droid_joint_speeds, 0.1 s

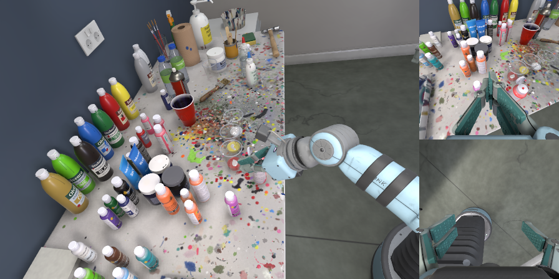R joints 34 0 81 0 -115 0, 455 -212 159, 0 0 -100, 0 -100 0, 120. L joints 7 45 89 21 -52 -147, 491 521 199, 69 34 -64, 44 -90 0, 0. Torso joints 414. Camera 173 716 695, 66 -26 -71, -54 -81 -21

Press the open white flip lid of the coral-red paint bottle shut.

[0.01, 0.00, -0.02, 0.00, 0.01, 0.00, 0.00, 0.01, -0.01, -0.01, 0.00, 0.00, -0.01, 1.00, 0.000]
